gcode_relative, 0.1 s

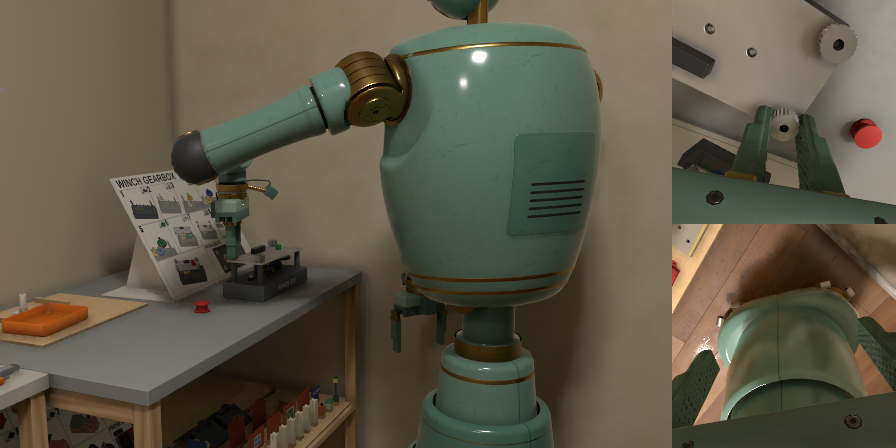R 282 -39 683, 0 0 -100, 0 -100 0, 110. L 444 346 903, 0 0 -100, -82 58 0, 21. Base. Camera -1011 868 1202, 87 -47 -15, -47 -88 0

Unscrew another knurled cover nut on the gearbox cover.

T2 G91 G1 X0.0 Y0.0 Z0.0 A0.1 B-0.1 C11.7 S0.0
